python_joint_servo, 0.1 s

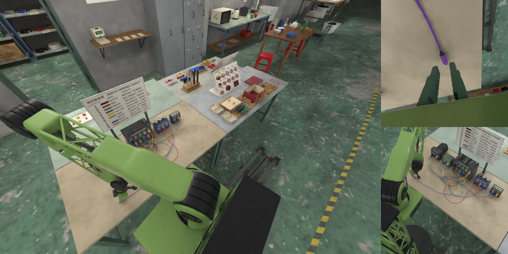R joints -17 75 142 -21 -51 -38, 507 209 40, 12 32 -94, -94 34 0, 24. Torso joints 924. Base. Camera -12 133 1062, 40 -52 -75, -79 -61 0
arm.servo_j([-0.303, 1.300, 2.484, -0.359, -0.895, -0.658])
arm.gripper.move(0.024)
torso.move(0.924)
base.move(0.000, 0.000, 0.000)

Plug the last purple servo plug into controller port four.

arm.servo_j([-0.302, 1.306, 2.478, -0.362, -0.893, -0.665])
